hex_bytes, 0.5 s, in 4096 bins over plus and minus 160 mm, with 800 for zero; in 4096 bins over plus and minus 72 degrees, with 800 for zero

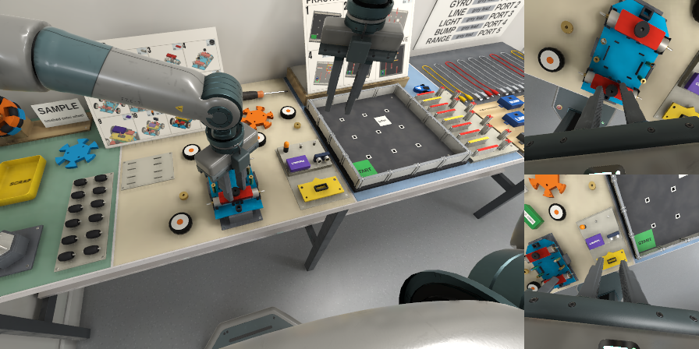R 169 344 446, 0 100 0, 97 0 -24, 32. L -67 504 328, 0 100 0, 67 0 75, 33. Base. Camera 588, 0 80 60, 100 0 0

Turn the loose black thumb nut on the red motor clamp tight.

800800800800800800C098087FF7FD800801588BE9800800800
